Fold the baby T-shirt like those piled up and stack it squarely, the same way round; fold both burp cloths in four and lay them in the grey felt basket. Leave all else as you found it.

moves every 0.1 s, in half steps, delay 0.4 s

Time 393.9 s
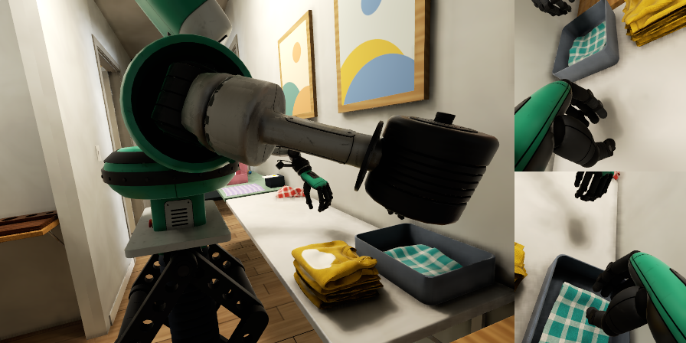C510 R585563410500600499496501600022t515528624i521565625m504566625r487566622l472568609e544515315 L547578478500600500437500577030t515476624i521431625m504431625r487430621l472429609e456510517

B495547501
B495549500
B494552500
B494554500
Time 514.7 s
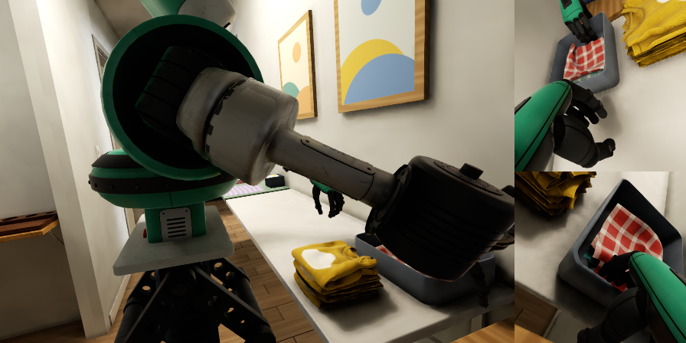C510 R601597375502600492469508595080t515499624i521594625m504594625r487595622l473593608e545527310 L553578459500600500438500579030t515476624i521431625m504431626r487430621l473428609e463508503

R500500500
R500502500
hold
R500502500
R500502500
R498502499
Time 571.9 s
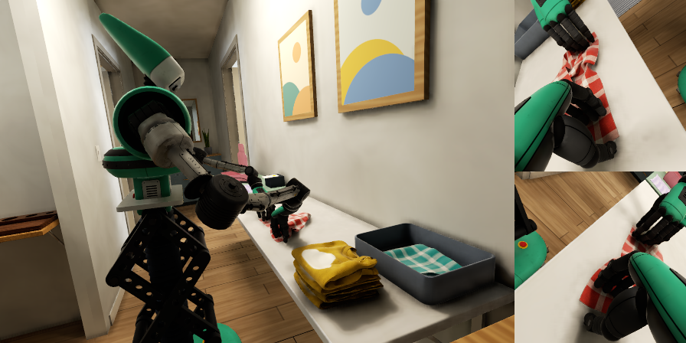C510 R512601469499600501453499588037t515520624i521572625m504573625r488574622l472576610e478539383 L495601527500600500456500590038t515479625i521427625m504427625r487426622l473425609e413530582

Ri500504500m500501500
Li500498500
Lt501500499
Li500497500
L499506502
R500508500t500505500i500497500m500496500r500494500l500497500 L500506500t500496500i500504500m500505500r500505500l500504500
R499508502i500496500
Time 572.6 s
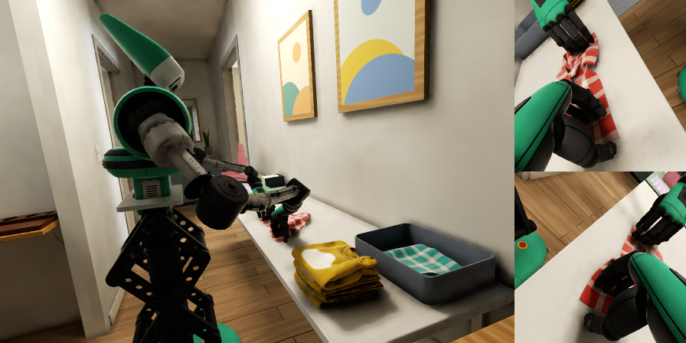C510 R512601469499600502453498588038t515520624i521574625m504573625r488574622l472576610e478539383 L495601527501600500456500590038t515480625i521428625m504427625r487426622l473425609e413530582

R499508504m500495500r500494500l500496500 L501506498i500504500m499505500r500505500l500504500
R497508503t500505500i500496500m500495500r500494500l500496500 L501506498t500497500i500504500m499505500r500505500l500504500
R497508503i500496500m500496500r500494500l500495500 L503506499t500497500i500504500m500505500r500505500l500505500
R497508503t500505500m500496500r500494500l500495500 L503506499t500496500i500504500m500505500r500505500l500505500
R497508503t500506499i500496500m500496500r500494500l500494500 L501508498t500496500i500504500m500505500r500505500l500505500
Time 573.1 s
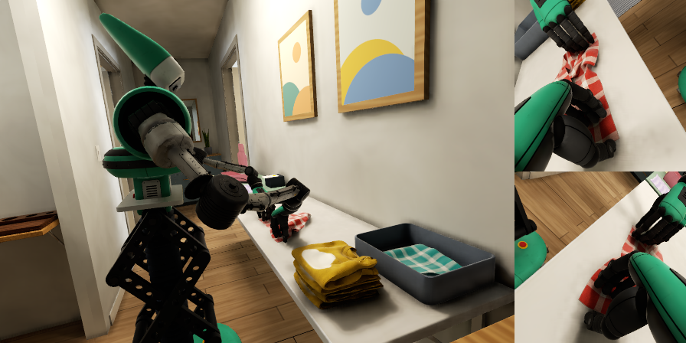C510 R512601469499600501453499588033t515522624i521572625m504570625r488568622l472573610e478539383 L495601526501600500456501590031t515477624i521430625m504431625r487431622l473428610e413530581

R497508503t500506499i500496500m500496500r500494500l500494500 L501508496t500496500i500504500m500505500r500505500l500506500
R497506503t500506499m500495500r500494500l501493500 L501508496t500496500m500505500r500505500l500506500
R499506502t500504500i500497500m500496500r500494500l501493500 L501508498t500495500i500504500m500505500r500505500l500506500
R499506502i500497500m500496500r500494500l500493499 L499508496m500505500r500505500l500506500
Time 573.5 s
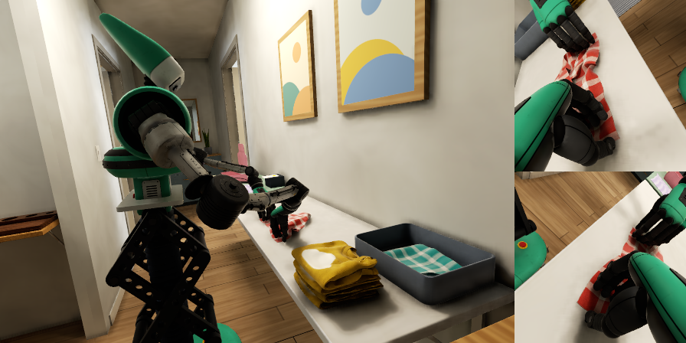C510 R512601470499600501453499588027t515524625i521568625m504565625r488561622l472567610e478540384 L496601525501600500456501590023t515474624i521435625m504436625r487437622l472434610e414531581

R499508502t500503501m500496501r500494499l500494499 L499508496t500495500i500504500m500505500r500505500l500506500
R499508502t500504500i500497500m500496500r500494499l500494500 Lt500494500i500503501m500505500r500505500l500506500
R499508502t500506500m500495500l500495500 L501508498i500503501m500505500r500505500l500506500
Rt500508500i500497501m500495500r500498500l500495500 Lt500493499i501504500m500506499r500506500l500505499
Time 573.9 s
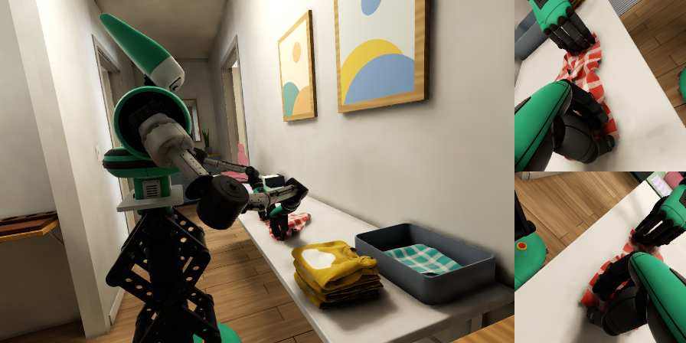C510 R511601471499600501453499588016t515530624i521563625m504559625r487554622l473558610e478540384 L496601525501600500456500590015t515470625i521439625m504442625r487443622l472441610e415531581

Ri500497501m500495500 Lt500494500i501505500m500506500
Rt500509499i500496500m500494500 Lt500494500i500505500
Rt500510499i500494500m500494500 Lt500494500i500505500
Rt500509499i501494500 Lt500498499i500507498
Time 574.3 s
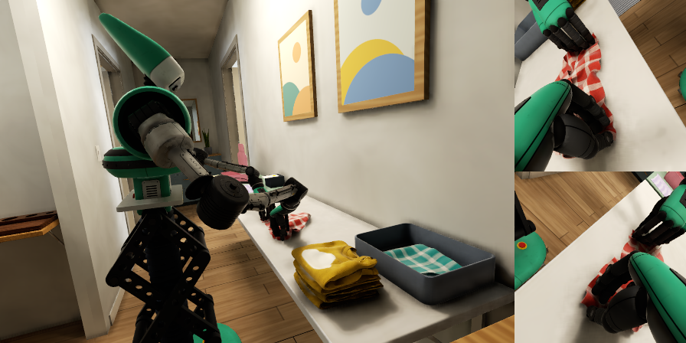C510 R511601471500600501453499588011t515531625i521560625m504554625r487547621l472551609e479540384 L497601524501600500456500590004t515465625i520444625m504448625r487449622l472449610e415531580

Rt500509499i501495500m500499499 Lt501486496m501505498
Rt500505499i500494499 Lt502471488i498515493m501508495
Rt500509497i499496498m501497498 Lt505458479i497521490m501512493
R501508498t502524490i498488495m501492496 Lt505457477i497523489
